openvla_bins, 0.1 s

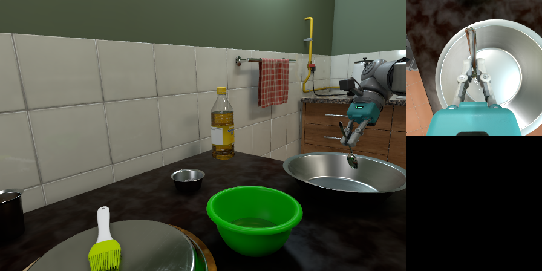R 347 13 615, -52 83 -19, -47 -10 88, 5. Camera 1076, -5 -97 -22

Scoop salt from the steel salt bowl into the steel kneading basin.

116 132 124 128 127 123 0
